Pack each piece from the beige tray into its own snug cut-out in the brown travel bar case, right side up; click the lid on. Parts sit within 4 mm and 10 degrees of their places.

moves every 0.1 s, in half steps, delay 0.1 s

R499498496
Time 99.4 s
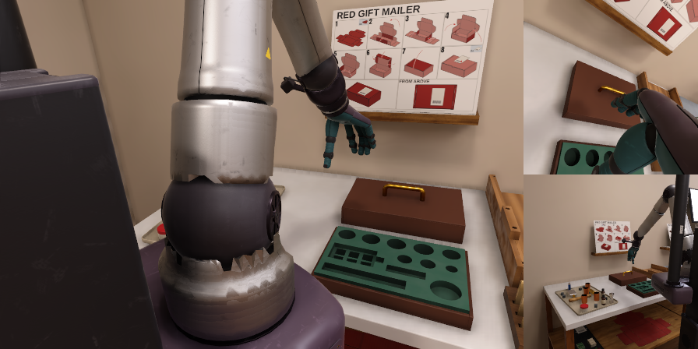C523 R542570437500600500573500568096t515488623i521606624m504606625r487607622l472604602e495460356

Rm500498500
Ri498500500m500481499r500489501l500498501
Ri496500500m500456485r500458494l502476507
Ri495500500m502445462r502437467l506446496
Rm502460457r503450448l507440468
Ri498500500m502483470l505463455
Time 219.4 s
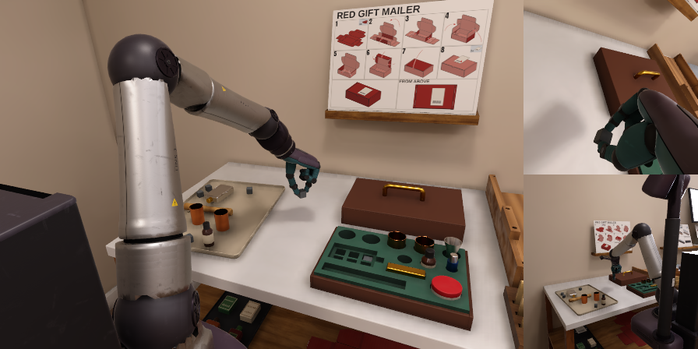C523 R523602458499600501594500533007t515530624i516560625m507545563r489543556l478542551e455509378

R560496377498552500500
R560496377500550500500
R560496375500550500500
R558496376500550500500
R558500376498552500500
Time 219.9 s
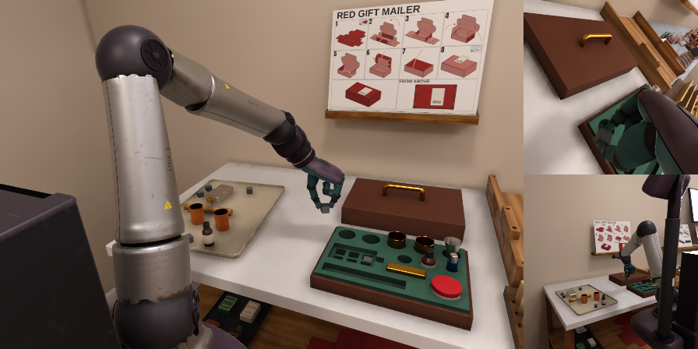C523 R535601434499600501600501498007t515530624i516560625m507545563r489543556l478542551e455507372

R558506378498552500500
R557516382498550500500
R551526393498546500500
R539538414498538500500
R527546443500526498500
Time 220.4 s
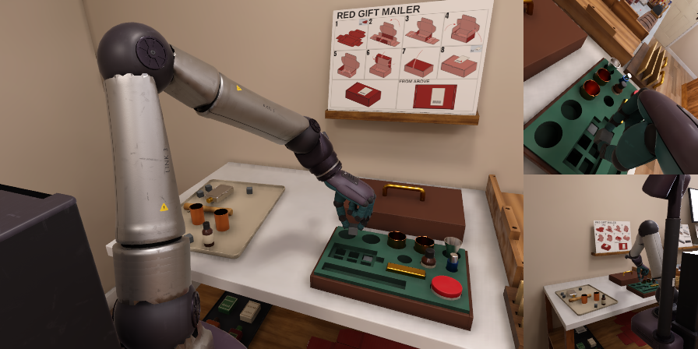C523 R546604411499600501593501464007t515530624i516560625m507545563r489543556l478542551e457508374

R516546468500516498500
R505536485
R501522494
hold
hold
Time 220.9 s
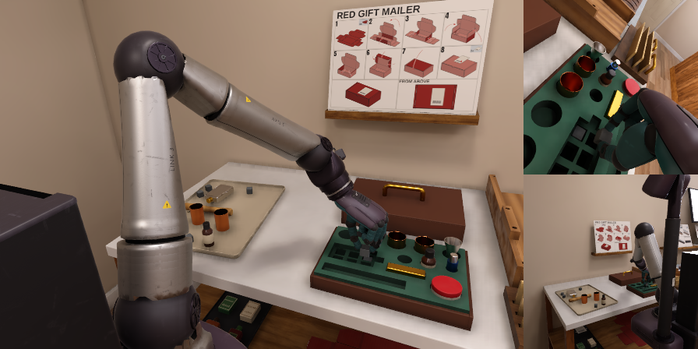C523 R549611405500600500590500456007t515530624i516560625m507545563r489543556l478542551e458510379

hold
hold
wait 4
R500510498497500495500
R500518498493500487500
R496526499490500482500
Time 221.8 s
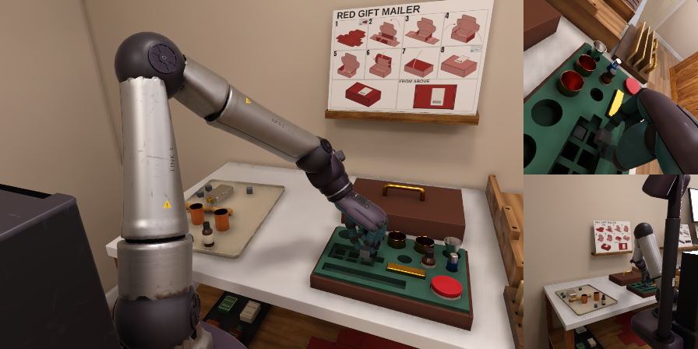C523 R549612405501600499590499456007t515530624i516560625m507545563r489543556l478542551e458511381

R494526501490500480500
R494524501492500481500
R496520499495500487500
R498514498
R498510498
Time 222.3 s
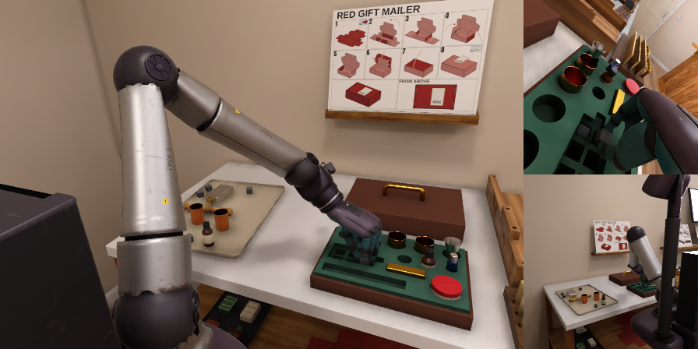C523 R548617405513599494589486456007t515530624i516560625m507545563r489543556l478542551e452516389

hold
R498504498
hold
hold
hold
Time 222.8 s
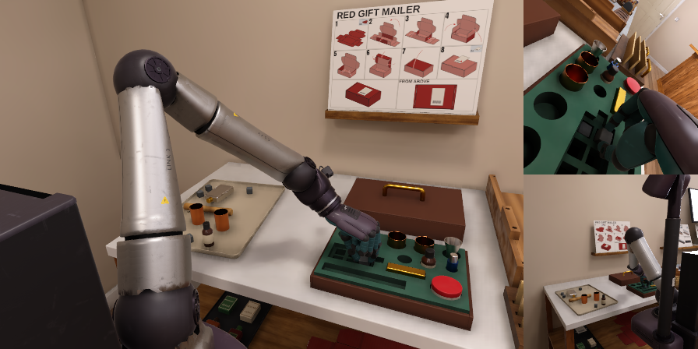C523 R548618405514599494589485456007t515530624i515560626m507545563r489543556l478542551e452516390

R504498497504500509500
R505496497508500517500t501508498i501492497
R507496496t500503499i500497499
R505496497506500509500t500499500i500501500
R502498498503500504500t500497500i500503500
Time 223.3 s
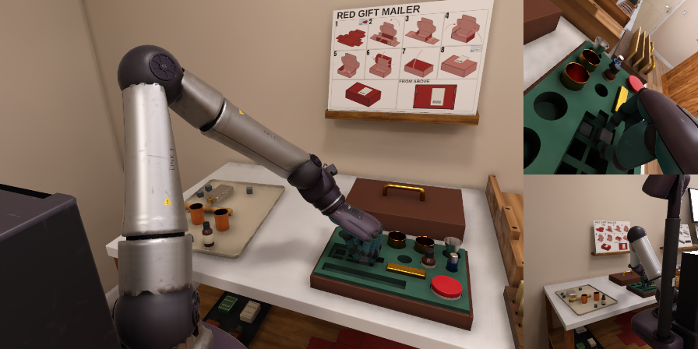C523 R549618405507600497589492456008t515530624i515561625m507545563r489543556l478542551e456514387

Rt500497500i500503500
hold
Rt500499500i499503500
Rt500502500
R502498498t500499500i499509500m500500502r500499502l500499501
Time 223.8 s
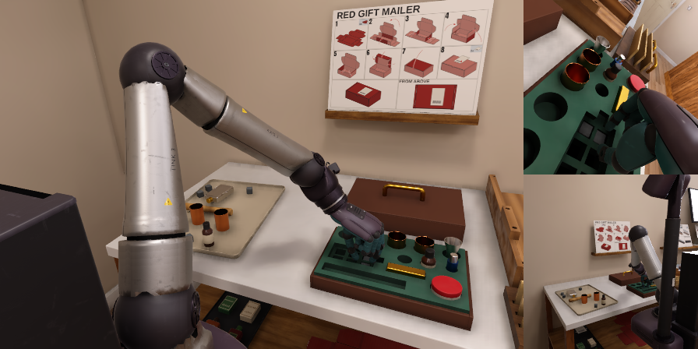C523 R549618406506600497589493456012t515527624i515563625m507545563r489543556l478542551e457514386

R501494496t500498500i499510500r501497503l501498504
R501492496i499510501m500499507r500498506
Ri499510501m500499504l501498505
R502496498i500503501m500500506r500500503
Ri500497500m499500505r500500502l500499504
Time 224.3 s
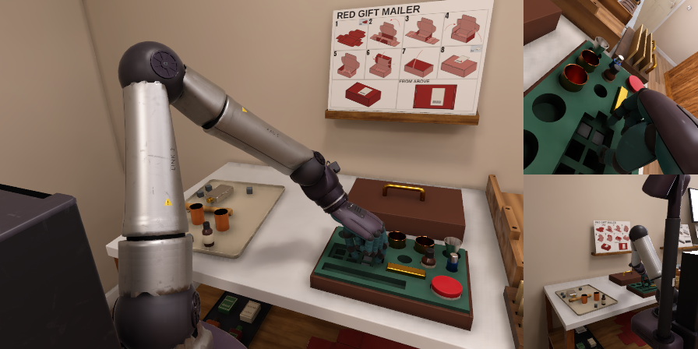C523 R549617405506600497589493456019t515525624i514574625m507544569r490540562l478539557e457513386

Rm499500505r500500502l500500502
Ri500497500m500500502r500500502l501500502
Rm500500501r500500502l501500501
R500492498m500500501r500500502
R500478498500500502500i500499500
R490462502500502502500
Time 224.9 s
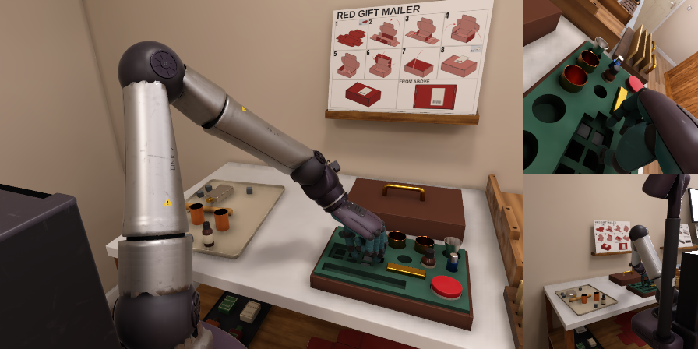C523 R549616405506600497589494456017t515525624i515570626m506543574r490540566l479539559e456513385

R473448508503506504500
R445444520503510504500t500498501i500501500
R413448532503514504500
R387460544501516504500t500499500
R371474549501516504500
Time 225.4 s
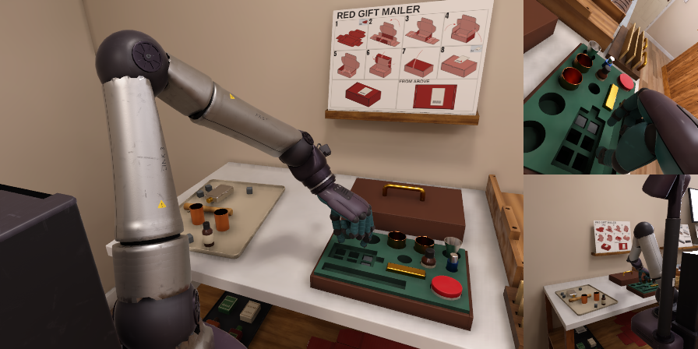C523 R537606410504600499586496450019t515523625i515571626m506543574r490540566l479539560e451508375

R363484551501516504500
R361490551501518504500
R360494552501518504500
R360496552501518504500
R360496552503518504500
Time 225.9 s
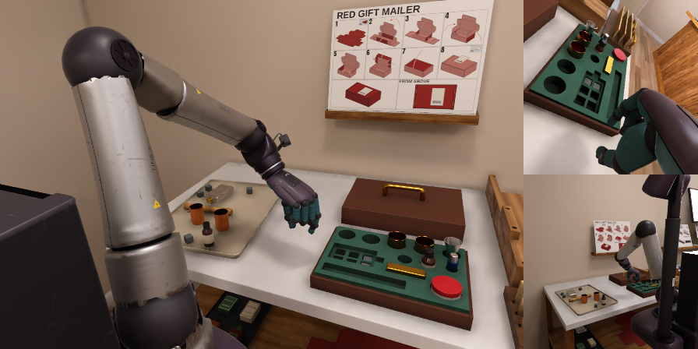C523 R510604421502600499580498440019t515523624i515571626m506543574r490540566l479539559e444508371

R360496552503518505500
R360496552503518504500
R360496552501518504500
R360498553500518502500
R360498553500518502500
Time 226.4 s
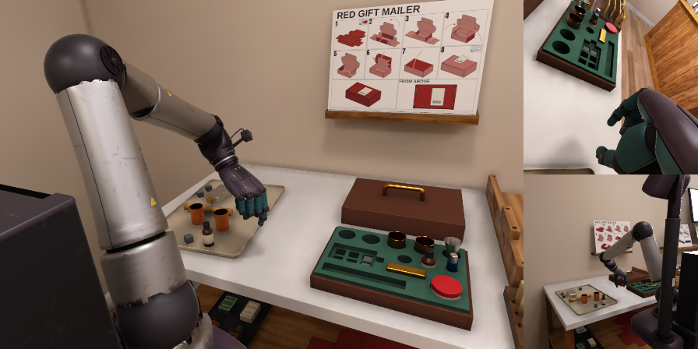C523 R482603431501600501572500431019t515523624i515571626m506543574r490540566l479539559e436510374

R360498553500518502500
R360498552498518502500
R361502551498516502500
R367512550500516502500
R382526543500514502500
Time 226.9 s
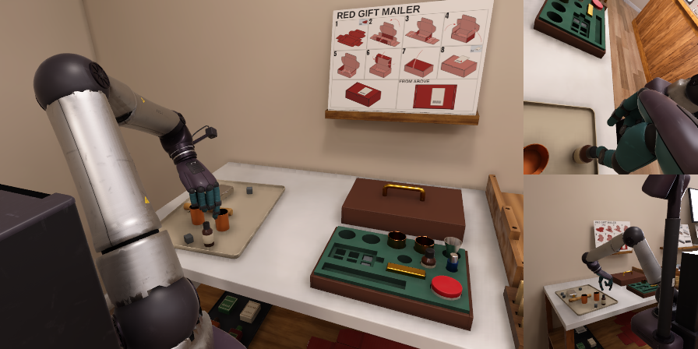C523 R454603442500600500563500423019t515523624i515571626m506543574r490540566l479539559e426517381

R407544534500514502500
R437558523500510502500
R466566511
R487560505
R498544498
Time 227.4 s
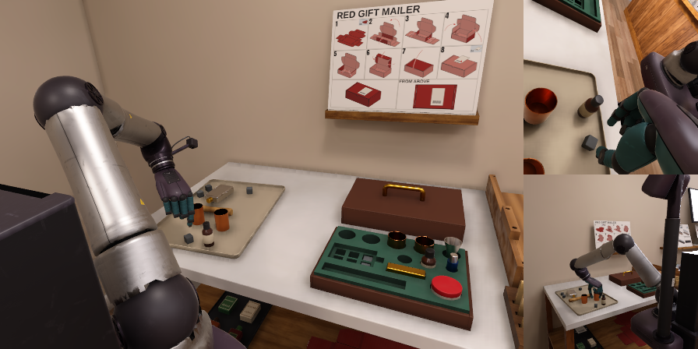C523 R441614447500600500558500419019t515523624i515571626m506543574r490540566l479539559e420525388

R502526498
hold
hold
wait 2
R502506498
R502514498
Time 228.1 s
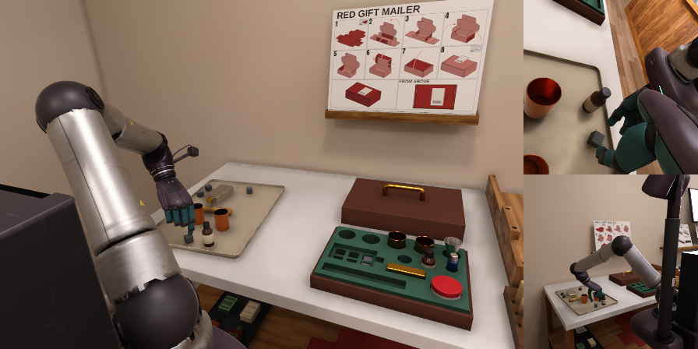C523 R441617447500600500558501419019t515523624i515571626m506543574r490540566l479539559e419526389

R502522498500498500500
R502526498
R502526498
R502522498t500505500i500494500
R500516498
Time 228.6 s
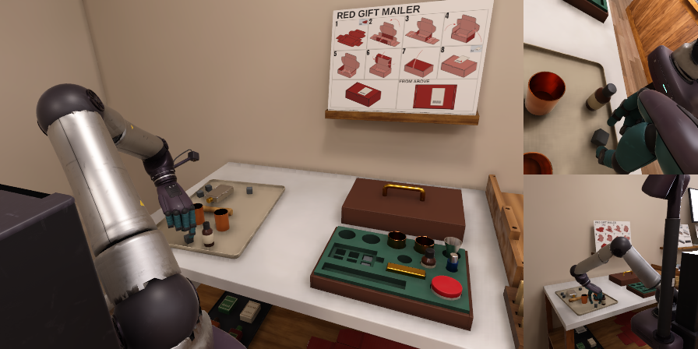C523 R441622447500600500559500419019t515523624i515571626m506543574r490540566l479539559e418527391

R500510498i500494500
Rt500504500i500493500
Rt500504500i500494500
Rt500504500i501493499
Rt500501500i500496499
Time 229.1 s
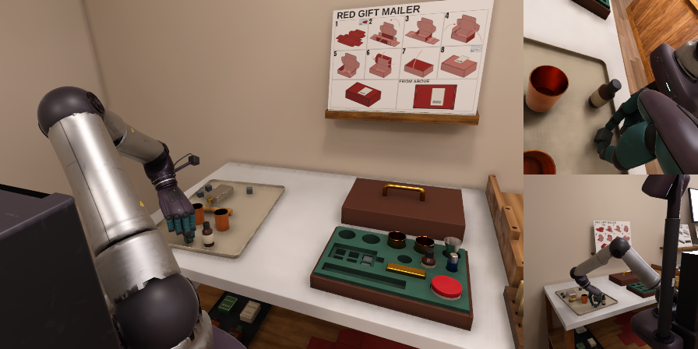C523 R441624447500600500559500419008t515530624i515562626m506543574r490540566l479539559e418528392

Rt501505499i501492498m500500499r500500499l500500499
Rt501510497i502489496m500500497r500500497l500500497
Rt501512496i502488496l501500497
Rt501513496i502488496m500500497r500500497
R502490498m500500497r500500497l501501497
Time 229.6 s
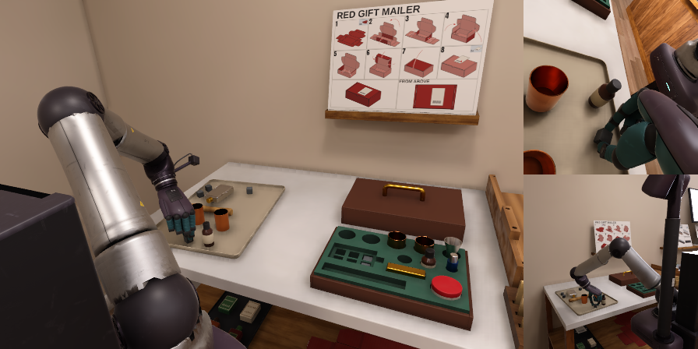C523 R441624447500600500559500419007t515530624i516560625m506543572r490540563l479539557e418528392

R502478498t501512497m500500497
R502452498m500500497r500500497l500500498
R502422498m500500497r500501497l500500498
R507402494500498500500
R519394492500496500500m500500497r500501498l500501498
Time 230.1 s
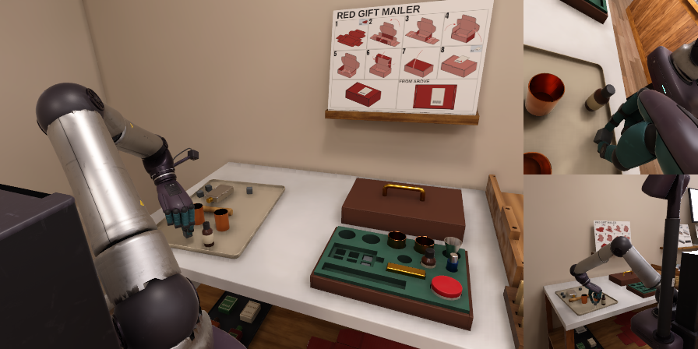C523 R441616447500600500559501419007t515530624i516560625m506544567r490540559l479540553e420524388

R544406485500492500500
R572428475500488500500m500500497r500501498l500501499
R603454464500486500500
R624476458500484500500
R638490455500482500500m500501499r499502499l500501499
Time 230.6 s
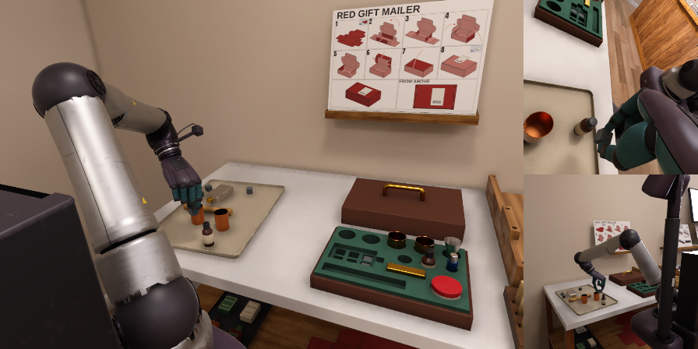C523 R453600444499600501564501423007t515530624i516560625m506544563r490541556l478541552e428516380

R643498452500482498500
R645500452500482498500
R645502452500482498500
R645502452500482498500
R645502452500480500500
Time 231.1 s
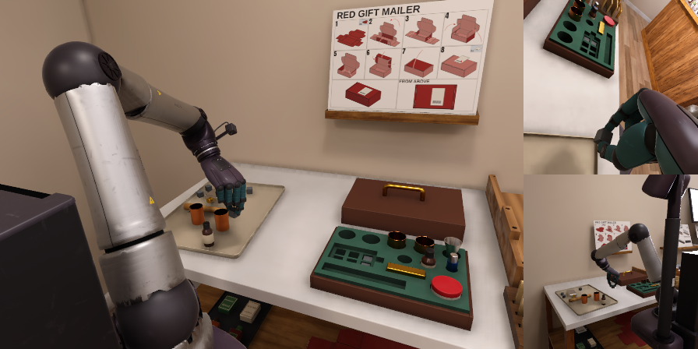C523 R481600435499600500573501432007t515530624i516560625m507545563r490543556l478542551e437510375

R645502452502480500500
R645502452502482500500
R645502452502482498500
R645502452500482498500
R645504452500482498500
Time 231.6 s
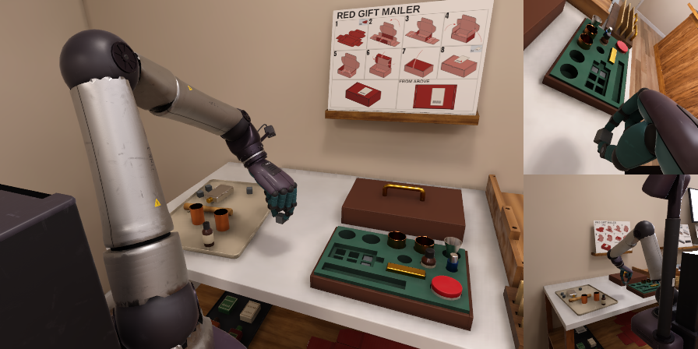C523 R510601426499600500581501442007t515530624i516560625m507545563r490543556l478542551e446508373

R645508452502482498500t502513497
R640516455502482498500
R630526457502482498500
R605536466502486498500
R574546474502490498500
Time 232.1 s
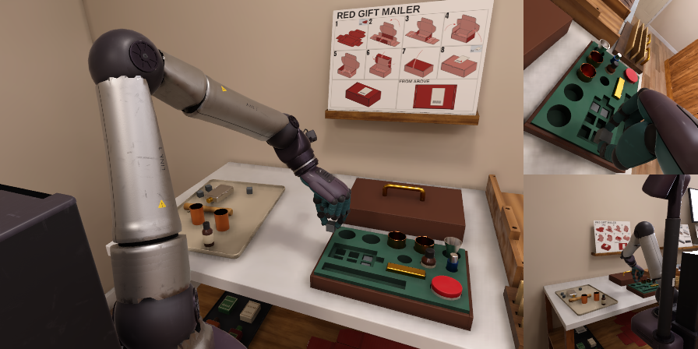C523 R538604417499600500588501452007t515530624i516560625m507545563r490543556l478542551e454510378

R542546485
R519538492500496500500
R507524496500498500500
hold
hold
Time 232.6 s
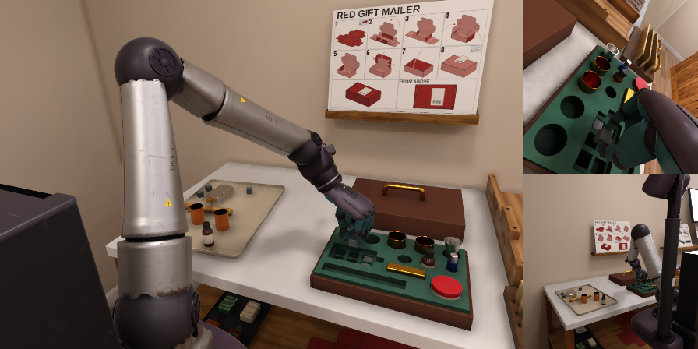C523 R545611415499600500590501456007t515530624i516560625m507545563r490543556l478542551e457512383

hold
hold
R498508500496500493500
R498516500493500485500
R494526501490500480500
R494526501490500480500
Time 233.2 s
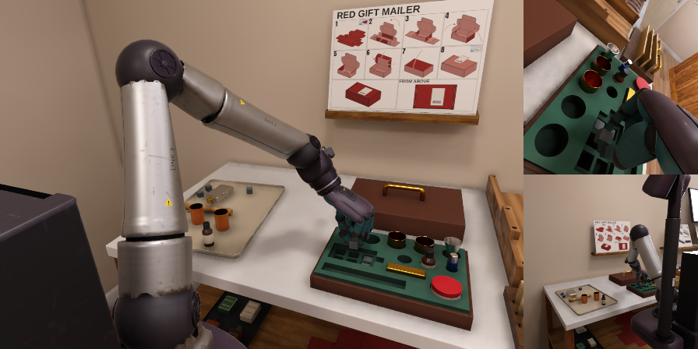C523 R545613415504600498590496456007t515530624i516560625m507545563r490543556l478542551e454514387

R494524499492500483500
R496518499495500487500
R498514498
R498512498
hold
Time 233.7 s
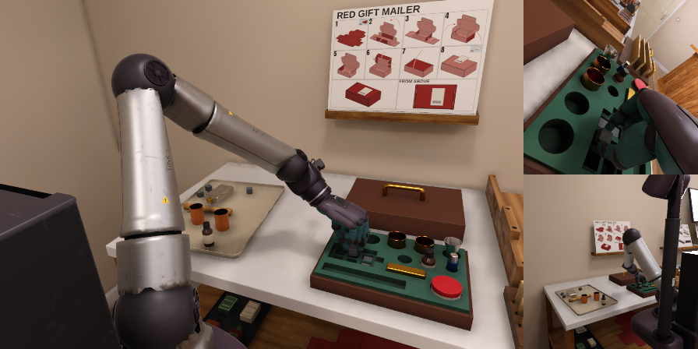C523 R545618415514599493589485456007t515530624i516560625m507545563r490543556l478542551e450518393

hold
hold
hold
R504502497504500511500
R507504494510500518500
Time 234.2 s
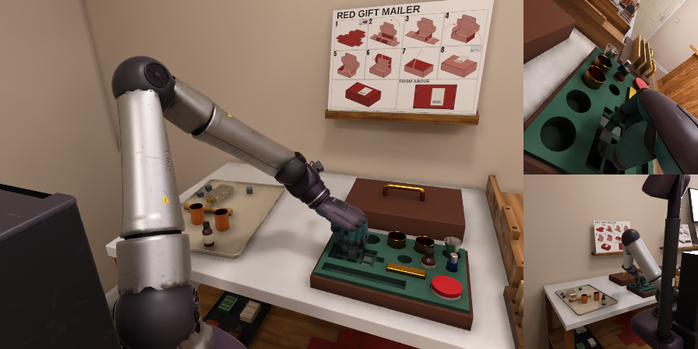C523 R544618415513599493589485456007t515530624i516560626m507545563r490543556l478542551e450518393

R509506494513500524500
R509508494513498522500t501509498i501491498
R505506495t500503499i500497499
R504504497504500509500t500499500i500501500
Rt500497500i500503500
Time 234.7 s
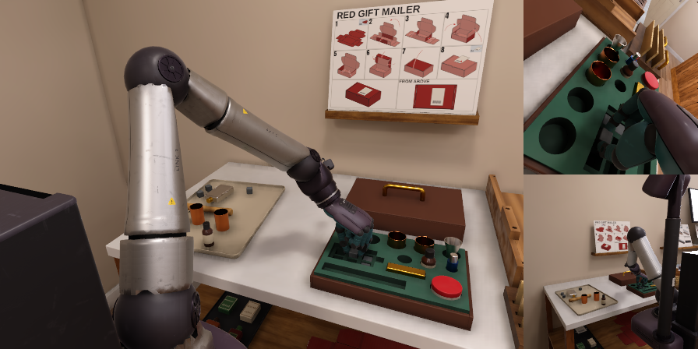C523 R545620415501600500590500456009t515529625i515561626m507545563r490543556l478542551e458515389

Rt500496500i499504500
hold
Ri499504500
Rt501501500i500505501
R502500498t501498500i500510501m500500502r500499501l500499501
R501496496t500498500i500511501r500499502
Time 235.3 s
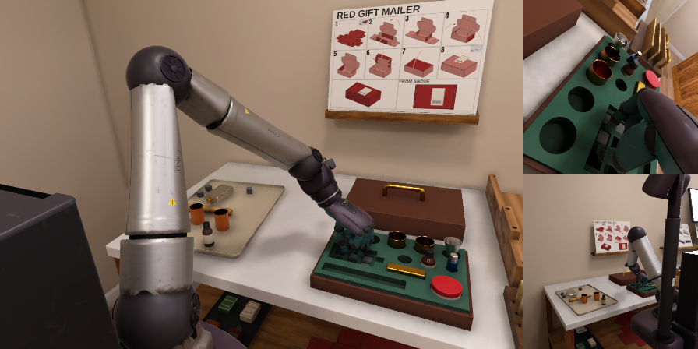C523 R545620415499600500590501456013t515526625i515562625m507545563r490543556l478542551e458515389

R501492496i499511500m500499507r500498506l501498505
R501486496t499500500i499503500m500500506r500499504l501499504
R500480498i500498500m500500506r500499506l501499506
Ri500496500m500500505r500499505
R500488498m500499504l501499503
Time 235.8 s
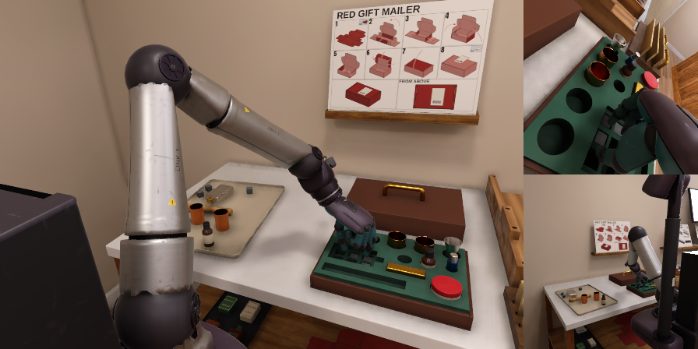C523 R545618415499600500590501456019t515524625i515572626m507544571r490541563l478539557e458514387

Rm500500502r500500502
Rm500500501l500500501
R500500498
hold
hold
R500486498500498500500
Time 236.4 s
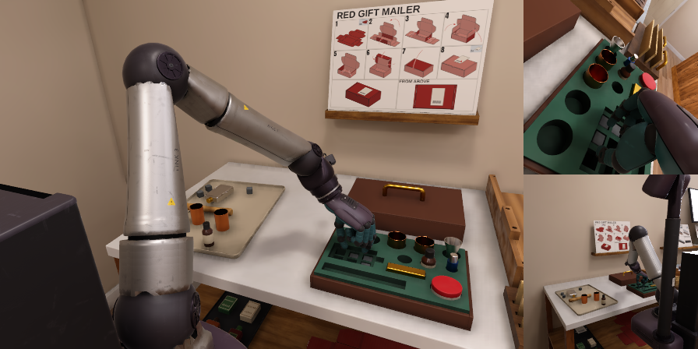C523 R545617415499600500590501456017t515524625i515570625m507544574r490540566l478539560e458514387

R498470500500496500500
R491452514500486500500
R482444530502474500500t500499500i500501500
R466448554502462500500
R453458571500454500500
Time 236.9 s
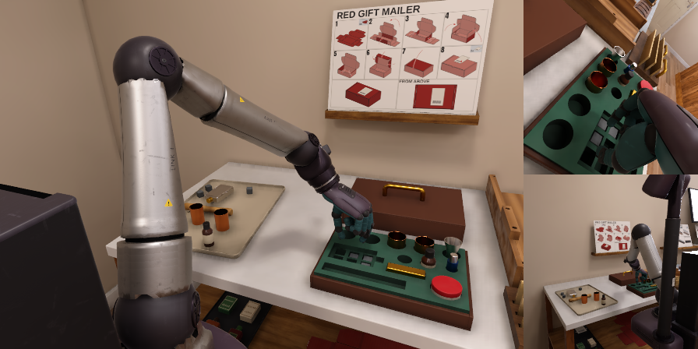C523 R543609419500600500594501466018t515524625i515571625m507544574r490540566l478539560e456510380

R446472585500450500500t500499500
R441482592500448500500
R440488594502448500500
R439494592502448500500
R439496592502450500500
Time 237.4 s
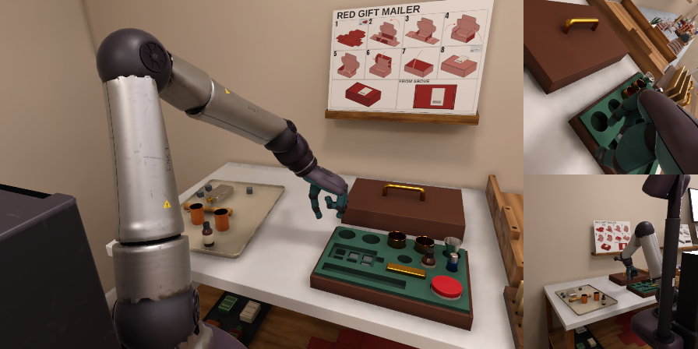C523 R532605437500600500600500501019t515523625i515571626m507544574r490540566l478539560e454509376

R439498592500450500500
R440498594500448500500
R439500592500448500500
R439500592502448500500
R440500594502448502500
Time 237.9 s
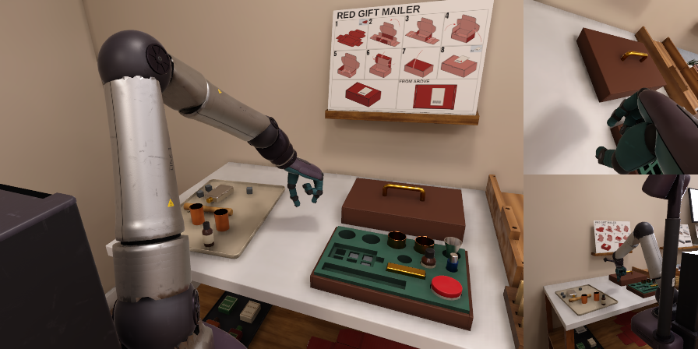C523 R519605456500600500593500536019t515523625i515571626m507544574r490540566l478539560e454509378

R442500594502448502500
R442500594502448500500
R441500592502450500500
R439498592502450500500
R441498592502450500500
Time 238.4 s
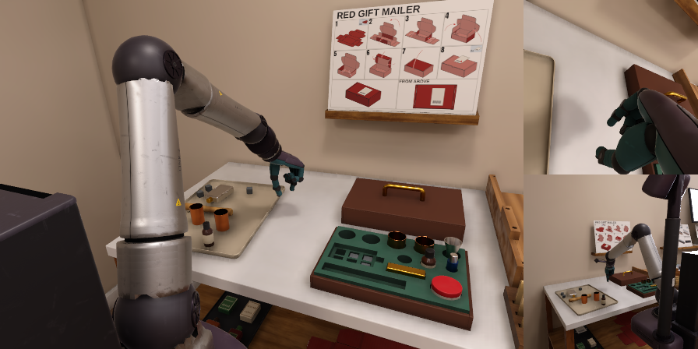C523 R507606475500600500575500566019t515523625i515571626m507544574r490540566l478539560e457512383

R440498594502448502500
R442500594502448502500
R442500594502448502500
R441500592502448500500
R439502592502448500500
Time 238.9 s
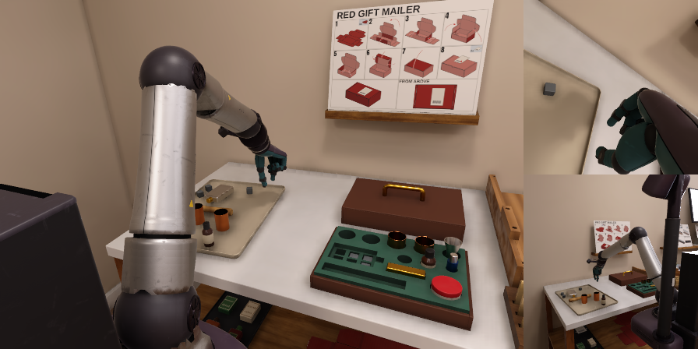C523 R495606494500600500547500588019t515523625i515571626m507544574r490540566l478539560e465517390

R441506592502448500500
R441512592500450502500
R444522587500450502500
R449530580502452502500
R462542561502462502500
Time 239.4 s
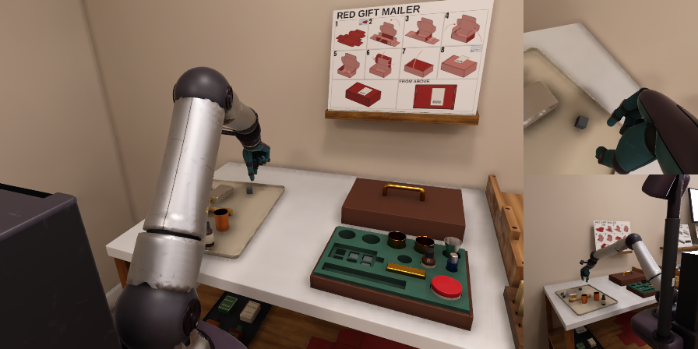C523 R483609513500600500513500599019t515523625i515571626m507544574r490540566l478539560e474527402

R476548540502474502500
R490542519502486500500
R495530505
R498516498
hold
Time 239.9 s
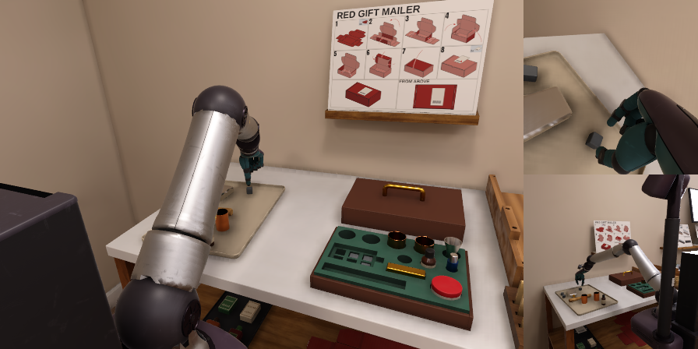C523 R480617518500600501502499600019t515523625i515571626m507544574r490540566l478539560e478534407

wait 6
R502496498
hold
hold
R502504498
R502512498
R502522498500502502500
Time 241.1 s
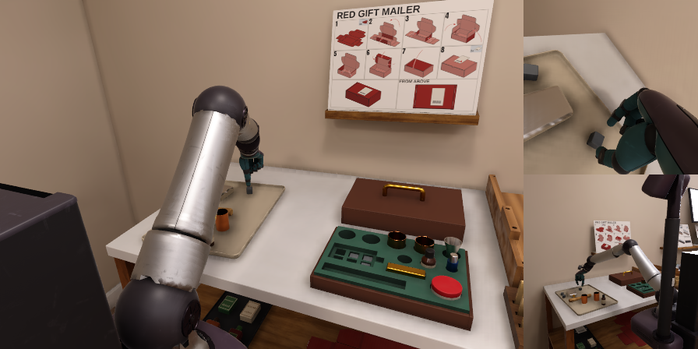C523 R480617518500600501502499600019t515523625i515571626m507544574r490540566l478539560e478534407

R502526498
R502526498
R501522496t500506500i500494500
R501516496
Rt500506500i500494500
